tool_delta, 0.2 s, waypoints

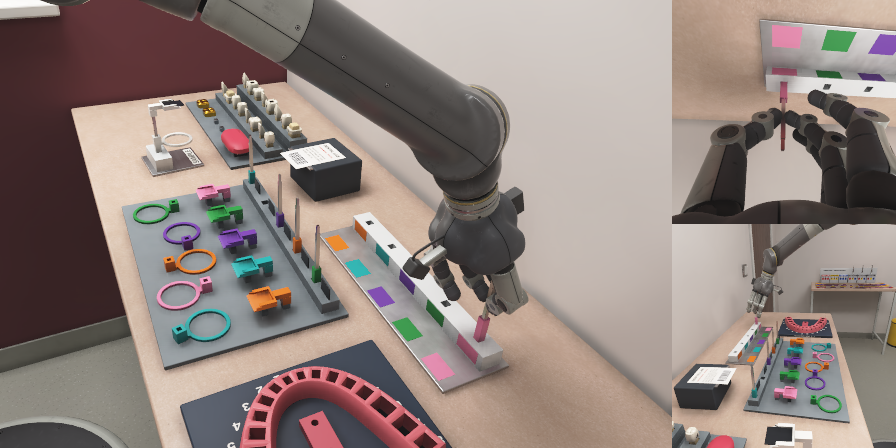R 225 486 567, 33 93 19, -46 -2 89, 0, tips 0 -14 177, 30 39 179, 0 10 177, -30 25 178. Base. Camera 1463, 2 56 83, 100 -4 0

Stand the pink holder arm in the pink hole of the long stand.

R506500513500500500500t500514494i500500500m500478489r500500500 B501500501
